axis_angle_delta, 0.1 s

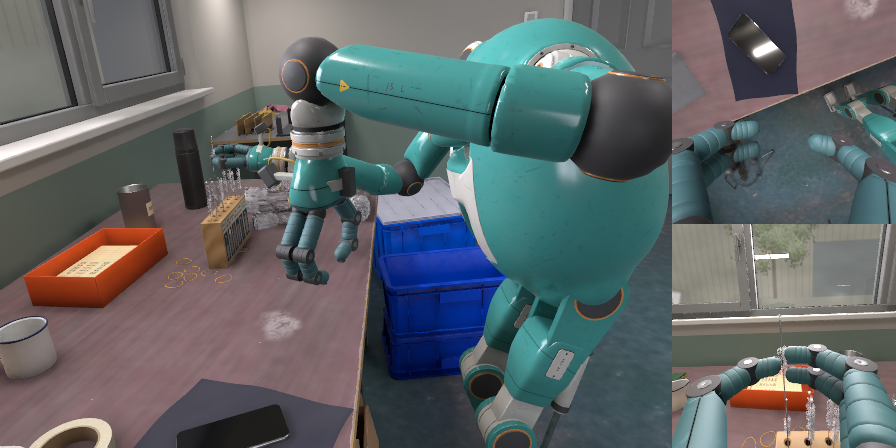R 673 -155 1026, 99 -8 11, -8 -100 1, 3, tips 0 -12 129, 12 9 131, -12 9 131. L 386 437 999, 2 -1 -100, -50 -87 0, 46, tips 0 32 130, 12 -31 131, -12 -31 131. Base. Camera 345 1010 1273, 5 -94 -35, -100 -2 -8

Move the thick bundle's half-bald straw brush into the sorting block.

right position: 0.0 0.0 -0.7; gripper: 0.0; thumb: 0.0 0.5 -0.3; index: 0.0 -0.5 -0.3; middle: 0.0 -0.5 -0.2
left position: 0.0 0.0 0.0; gripper: 4.5; thumb: 0.0 0.0 0.0; index: 0.0 0.0 0.0; middle: 0.0 0.0 0.0
base: 0.0 0.0 0.0
